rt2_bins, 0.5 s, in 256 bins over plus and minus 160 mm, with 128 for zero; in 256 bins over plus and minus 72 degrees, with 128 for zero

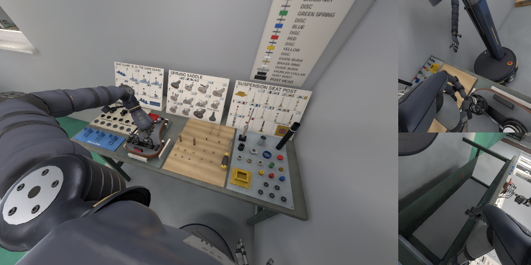R 229 -164 702, 95 -2 -30, -5 98 -22, 96, tips 15 -12 123, 21 106 124, 4 106 125, -13 107 122, -28 104 102. L 345 498 925, -1 0 -100, 27 96 0, 0, tips 18 -35 106, 19 -55 108, 7 -45 63, -10 -43 56, -22 -42 51. Head 32 49. Camera 117 41 1448, 56 35 -75, 52 -85 0

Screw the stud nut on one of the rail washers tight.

0 128 128 128 128 128 128 0 128 128 128 128 128 128 128 128 128 128 128 128 128 128 128 129 130 129 129 127 205 243 128 132 129 127 122 129 128 128 132 128 131 130 128 128 131 128 128
